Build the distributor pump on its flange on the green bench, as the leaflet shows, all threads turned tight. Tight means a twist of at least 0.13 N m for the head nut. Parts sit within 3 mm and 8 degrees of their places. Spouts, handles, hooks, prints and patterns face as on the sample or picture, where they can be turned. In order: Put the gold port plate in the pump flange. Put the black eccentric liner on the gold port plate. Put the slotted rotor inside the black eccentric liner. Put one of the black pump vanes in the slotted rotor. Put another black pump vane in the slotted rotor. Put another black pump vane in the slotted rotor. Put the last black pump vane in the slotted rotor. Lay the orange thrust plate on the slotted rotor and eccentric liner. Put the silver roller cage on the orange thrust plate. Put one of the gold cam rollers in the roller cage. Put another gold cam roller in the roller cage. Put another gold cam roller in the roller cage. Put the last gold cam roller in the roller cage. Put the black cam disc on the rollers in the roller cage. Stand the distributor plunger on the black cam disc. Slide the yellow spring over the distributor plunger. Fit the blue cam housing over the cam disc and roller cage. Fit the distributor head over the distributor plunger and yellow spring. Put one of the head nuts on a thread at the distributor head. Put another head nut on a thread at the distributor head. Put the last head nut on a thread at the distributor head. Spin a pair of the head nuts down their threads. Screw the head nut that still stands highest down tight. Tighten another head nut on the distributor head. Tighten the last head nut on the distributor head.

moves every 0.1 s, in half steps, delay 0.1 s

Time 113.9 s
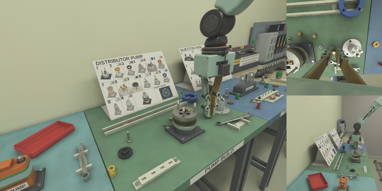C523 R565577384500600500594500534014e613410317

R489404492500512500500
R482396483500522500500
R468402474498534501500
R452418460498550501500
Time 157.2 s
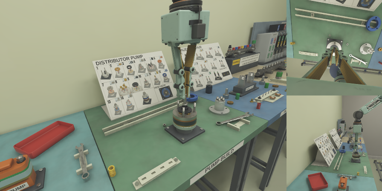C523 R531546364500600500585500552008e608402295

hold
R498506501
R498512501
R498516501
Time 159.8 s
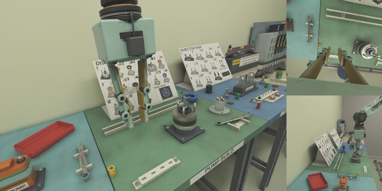C523 R488552333502600501585498552035e581414285

R430548449
R445552461
R460556471
R478542484
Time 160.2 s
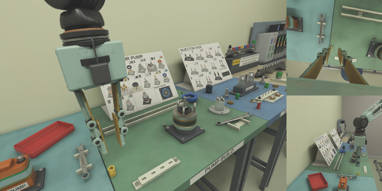C523 R473562322502600501585498552035e568422282

R493526495
R501510502
R501504502
hold
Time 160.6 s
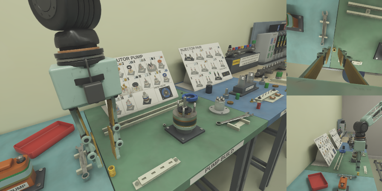C523 R470569320501600500585499552035e565425282

hold
R501520502
R502538504
R500546504
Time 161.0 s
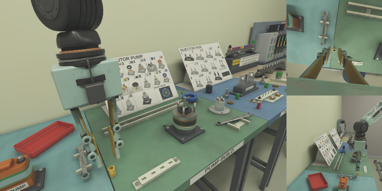C523 R470570320500600500585500552035e564425282

R501536502501500502479
R500522500
hold
hold
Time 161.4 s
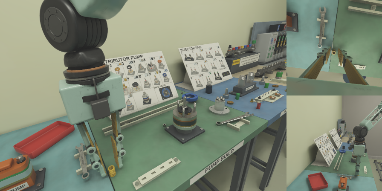C523 R470578320500600500585500552031e562428284

hold
hold
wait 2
R501480502
R507458505
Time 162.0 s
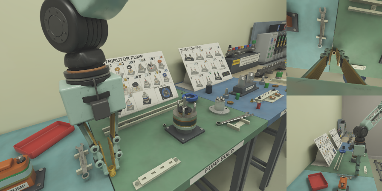C523 R470578320499600500585500552017e562428283

R526432518
R547424534
R569422549
R581432559
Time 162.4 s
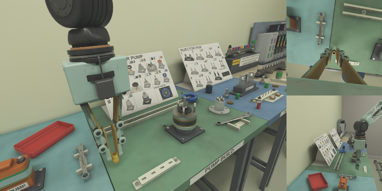C523 R475566324499600501585501553017e570421283

R589440566
R594446570
R597450571
R598454573
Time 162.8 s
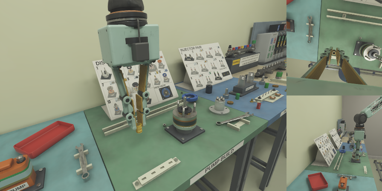C523 R494552337497600500585502552017e586411287

R599456572
R598460573
R593464568
R586470563
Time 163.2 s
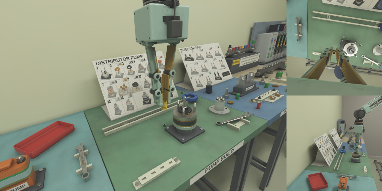C523 R514543351497600500585502552017e601404290

R571482553502500495500
R557496542
R532508526
R516512512
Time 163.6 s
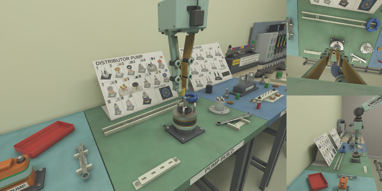C523 R529539362498600500585502552017e610400293

R502510504
hold
hold
hold
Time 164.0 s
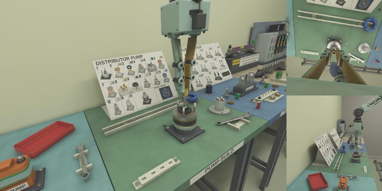C523 R531540364500600500585500552017e609401294

R500506500
R500512500
R498516501
R498512501
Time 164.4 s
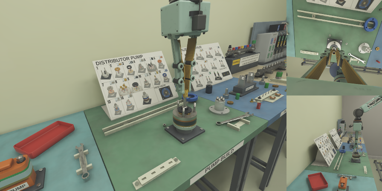C523 R531541364500600500585500552017e609401294

hold
hold
hold
R500518500
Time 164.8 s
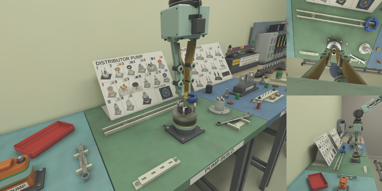C523 R531543364500600500585500552017e609402295

R500536500
R500542500
R500532500500500500510
R500516500500500500508
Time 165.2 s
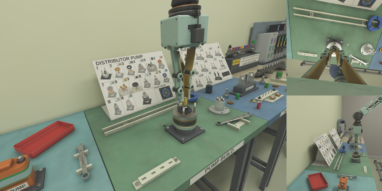C523 R531550364500600500585500552017e606403296

hold
hold
R500500500
hold
hold
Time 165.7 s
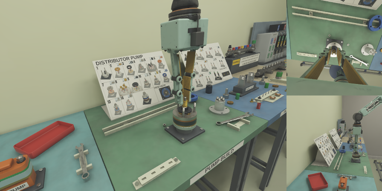C523 R531551364500600500585500552025e606404297

hold
R500480500
R501460502500498500500
R508452519501490502500
R516462543500480500500
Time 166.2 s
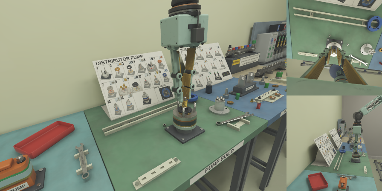C523 R531547364500600500585500553025e607403296

R530482577500466500500
R539500604499454498540
R546516621500448500540
R548524624500446500540
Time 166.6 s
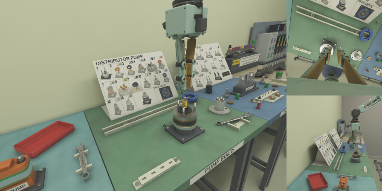C523 R537542378500600500570500571025e610404302

R550530623502446499540
R547536622504446498540
R545540619504448500540
R543546615504450500533
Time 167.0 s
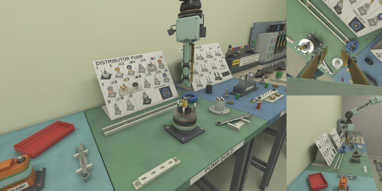C523 R547548404500600498538502593070e611413319

R537550596504458500500
R530552577504466500500
R523558556504474500500
R515562542506482499500
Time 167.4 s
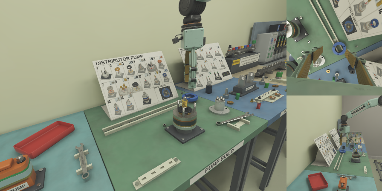C523 R555557424500600498507502600102e611423335

R509550520506490499500
R504530507
hold
R499504498
